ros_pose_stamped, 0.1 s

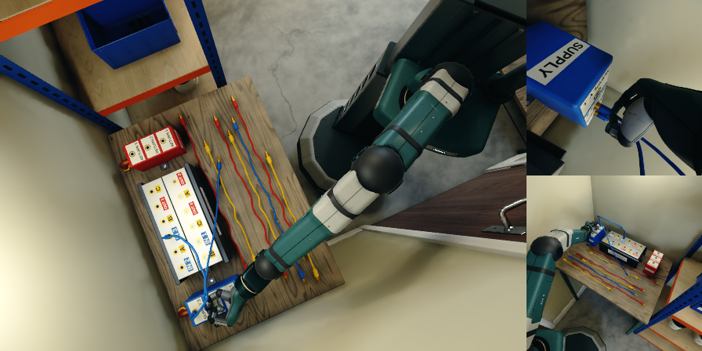R 828 -312 136, 49 -80 -34, 86 52 0, 0, tips 17 38 106, 19 53 108, 6 45 63. Base. Camera 522 -269 1032, -11 -6 -99, -42 91 -1
pose: {position: {x: 0.8275, y: -0.3123, z: 0.1356}, orientation: {x: 0.402, y: 0.714, z: -0.282, w: 0.499}}
gripper: {position: 0.0000}
thumb: {thumb_x: 0.0168, thumb_y: 0.0383, thumb_z: 0.1061}
index: {index_x: 0.0189, index_y: 0.0531, index_z: 0.1083}
middle: {middle_x: 0.0062, middle_y: 0.0446, middle_z: 0.0629}
base: {forward: 0.0000, left: 0.0000, turn_left: 0.000}

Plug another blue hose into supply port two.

pose: {position: {x: 0.8261, y: -0.3117, z: 0.1218}, orientation: {x: 0.400, y: 0.721, z: -0.284, w: 0.490}}
thumb: {thumb_x: 0.0208, thumb_y: 0.0583, thumb_z: 0.0911}
index: {index_x: 0.0238, index_y: 0.0336, index_z: 0.0913}
middle: {middle_x: 0.0062, middle_y: 0.0436, middle_z: 0.0649}
base: {forward: -0.0001, left: 0.0000, turn_left: 0.000}
